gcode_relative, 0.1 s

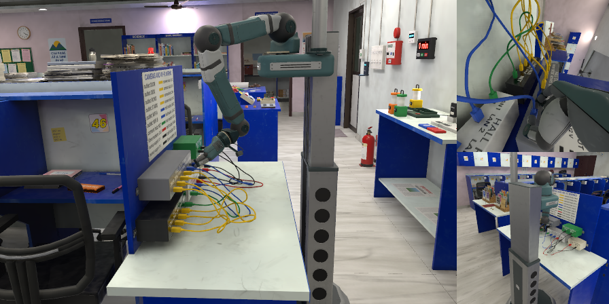R 402 221 151, 80 -9 -59, 14 99 4, 3, tips 17 35 105, 18 60 109, 7 45 63. Base. Camera 167 1582 546, 7 -97 -24, -100 -7 -3

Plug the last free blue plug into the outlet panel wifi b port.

G91 G1 X0.0 Y0.0 Z0.0 A0.0 B0.0 C0.0 S0.0
